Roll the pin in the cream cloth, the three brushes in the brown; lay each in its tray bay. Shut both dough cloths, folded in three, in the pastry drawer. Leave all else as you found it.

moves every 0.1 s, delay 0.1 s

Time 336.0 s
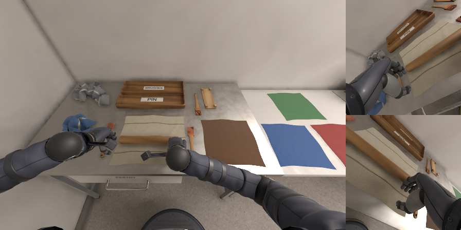C549 R502644318500600500500500600036t515521624i521572625m504572626r488573621l472575609e577622276 L438625318500600500500500400036t515479624i521428625m504428625r488427622l473425609e370581249 E500549

hold
R500501500 L501505500
R500502500 L502512500
R500504499 L503520501
R500506499 L504526501
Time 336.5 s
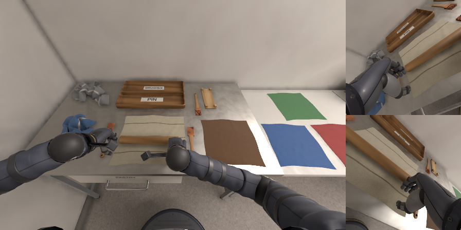C549 R502645318500600500500500600036t515521624i521572625m504572626r488573621l472575609e577622276 L439627318500600500500500400036t515479624i521428625m504428625r488427622l473425609e370583249 E500549

R500506499 L505527502
R500506499 L505527501
R500506499 L504528501
R500506499 L504527501
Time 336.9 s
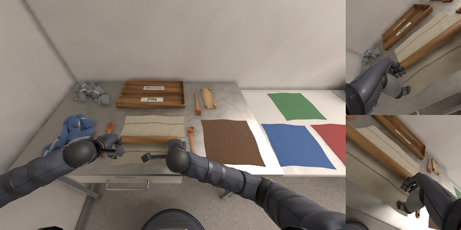C549 R502647318500600500500500600036t515521624i521572625m504572626r488573621l472575609e578623274 L440639319500600500500500400036t515479624i521428625m504428625r488427622l473425609e373590248 E500549

R500504499 L504521501
R500503500 L502515501
R500502500 L501508501
hold
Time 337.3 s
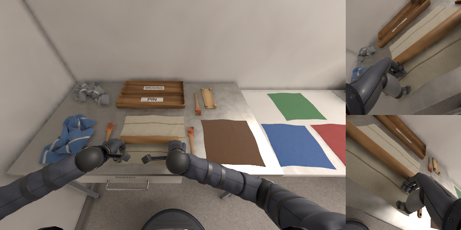C549 R502649318500600500500500600036t515521624i521572625m504572626r488573621l472575609e578623274 L442649319500600500500500400036t515479624i521428625m504428625r488427622l473425609e376595247 E500549

hold
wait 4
R499499499
hold
R500500500
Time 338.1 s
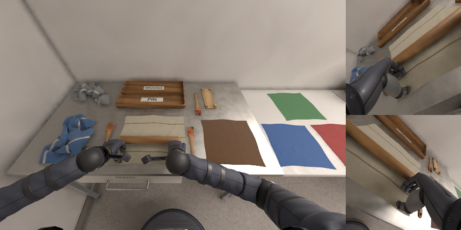C549 R502649317500600500500500600036t515521624i521572625m504572626r488573621l472575609e578623274 L442649319500600500500500400036t515479624i521428625m504428625r488427622l473425609e376595247 E500549

hold
L500500501
R500501500 L500501501
R500502500 L500503500
L500504499
R500501500 L500503500
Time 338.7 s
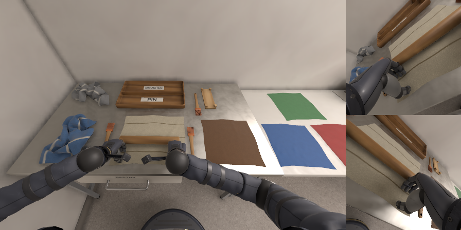C549 R502650317500600500500500600036t515521624i521572625m504572626r488573621l472575609e578623273 L442650319500600500500500400036t515479624i521428625m504428625r488427622l473425609e376595247 E500549

R500501500 L500503500
R500502500 L500504500
hold
R500501500 Li500499500
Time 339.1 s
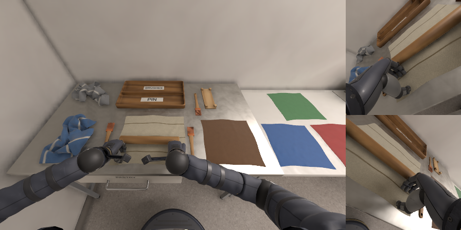C549 R502650318500600500500500600036t515521624i521572625m504572626r488573621l472575609e578623273 L442651320500600500500500400036t515479624i521428625m504428625r488427622l473425609e376596247 E500549

R500501500
R500502500 L500503499t500499500
hold
R500502500 Li500499500
L500503500
Rt501500500
hold
Li501499501
R500502501t500504500i500496500m500496500r500496500l500496500 Lt500496500i500503500m500504500r500504500l500504500
R500503502m500495500 L500503501t500495500i500504500m500505500r500505500l500505500
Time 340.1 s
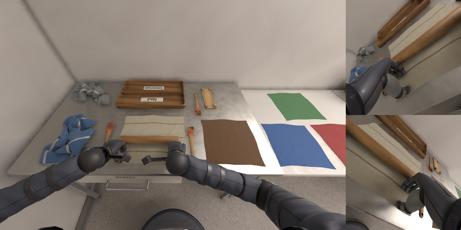C549 R502651317500600500500500600036t515521624i521572625m504572625r488573621l472575609e578624273 L442651320500600500500500400036t515479624i521428625m504428625r488427622l473425609e377596247 E500549

R500503503t500504500i500495500m500495500r500496500l500495500 L500503502i500505500m500505500r500505500l500505500
R500503503t500504500i500495500m500495500r500496500l500495500 L500503503t500496500i500504500m500505500r500505500l500505500
R500502503i500496500m500495500r500496500l500495500 L500503503t500496500i500504500m500505500r500505500l500505500
R500502503t500503500i500495500m500495500r500496500l500494500 L500503503t500496500i500505500m500505500r500505500l500505500
